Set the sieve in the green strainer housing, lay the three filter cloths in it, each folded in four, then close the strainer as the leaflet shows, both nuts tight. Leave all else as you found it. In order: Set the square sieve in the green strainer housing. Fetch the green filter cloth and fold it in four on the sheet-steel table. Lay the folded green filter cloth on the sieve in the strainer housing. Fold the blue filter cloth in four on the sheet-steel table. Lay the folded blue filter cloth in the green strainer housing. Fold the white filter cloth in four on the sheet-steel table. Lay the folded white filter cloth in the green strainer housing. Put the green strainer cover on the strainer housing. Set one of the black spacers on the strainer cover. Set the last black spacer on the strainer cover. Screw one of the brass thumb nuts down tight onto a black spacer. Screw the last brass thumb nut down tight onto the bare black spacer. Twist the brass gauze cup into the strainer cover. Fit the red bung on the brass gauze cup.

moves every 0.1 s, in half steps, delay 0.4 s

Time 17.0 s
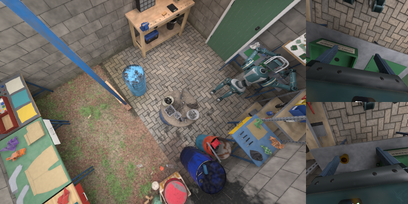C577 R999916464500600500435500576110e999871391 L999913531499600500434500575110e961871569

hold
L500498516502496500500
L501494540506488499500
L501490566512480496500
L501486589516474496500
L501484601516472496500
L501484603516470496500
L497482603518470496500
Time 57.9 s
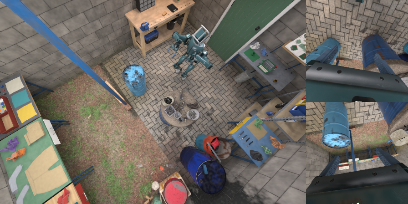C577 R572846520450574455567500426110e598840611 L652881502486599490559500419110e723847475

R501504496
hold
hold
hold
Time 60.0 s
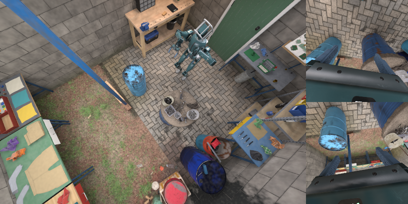C577 R574829510458581459570500428110e603819599 L652856502486599490559500419110e723824475

R500462500e500462500 L500464500e500462500
R500462500e500462500 L500464500e500462500
R500462500e500462500 L500462500e500462500
R500466500e498464500 L500466500e500464498
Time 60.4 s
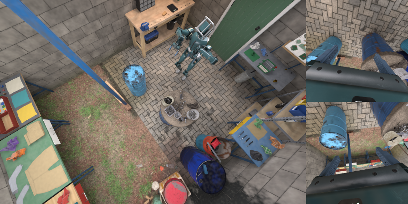C577 R574821510458581459570500428110e603810599 L652847502486599490559500419110e723815475

R500476500e492468503 L500476500e502468498
R500490500e494482503 L500488500e502480498
hold
hold
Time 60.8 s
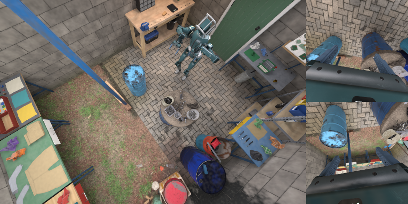C577 R574814510458581459570500428110e603801599 L652840502486599490559500419110e723807475

hold
hold
R500498500
B504499501
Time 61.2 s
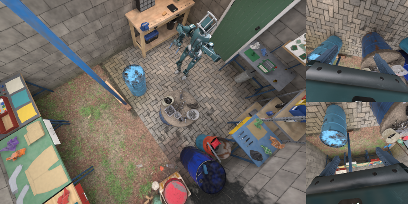C577 R574810510458581459570500428110e602797600 L652836503486599490559500419110e723802475

B512498503
B520496506
B527494508
B534493509
B540492511
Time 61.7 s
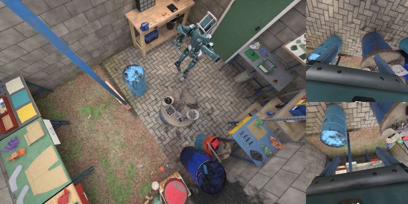C577 R574809510458581459570500428110e602797599 L652835502486599490559500419110e723802475

B546490513
B551489515
B556488516
B560488517
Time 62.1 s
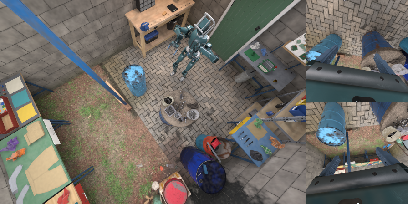C577 R567809503458581458571500430110e591797592 L644836497486598489561500420110e715802470

B563487518
B565487518
B568487519
B568487519
